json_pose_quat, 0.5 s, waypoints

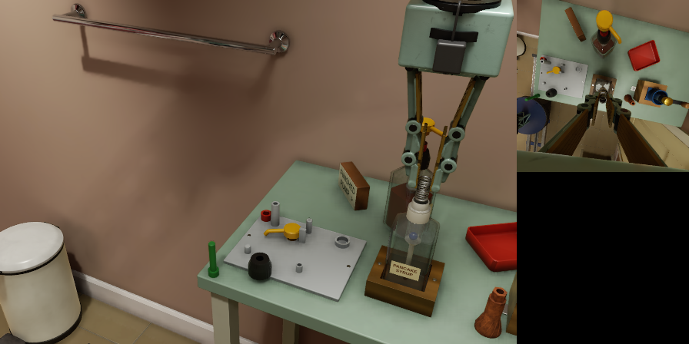R 821 655 221, 0 0 -100, 100 7 0, 18. Camera 872 -13 600, -37 77 -52, 90 43 0
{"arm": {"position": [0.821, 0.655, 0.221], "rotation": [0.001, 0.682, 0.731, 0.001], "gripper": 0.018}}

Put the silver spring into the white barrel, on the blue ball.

{"arm": {"position": [0.821, 0.654, 0.201], "rotation": [0.000, 0.682, 0.731, -0.003], "gripper": 0.012}}
